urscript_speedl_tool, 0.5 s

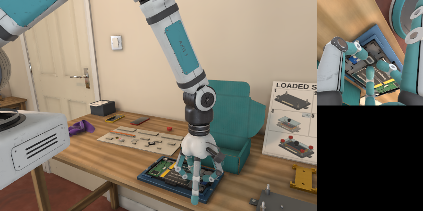R 104 400 593, 0 100 0, -84 0 54, 26, tips 0 -21 132, 106 -34 136, 12 17 132, -13 17 132, -106 -35 134. Base. Camera 442, -1 27 96, 100 4 0

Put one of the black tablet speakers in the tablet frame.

speedl(in_tool([0.018, 0.001, 0.032, 0.00, 0.00, -0.02]), a=5)
rq_move(215)
set_thumb([0.000, 0.000, 0.000])
set_index([0.000, 0.000, 0.000])
set_middle([0.000, 0.000, 0.000])
set_ring([0.000, 0.000, 0.000])
set_little([0.000, 0.000, 0.000])
set_base([0.000, 0.000, 0.000])
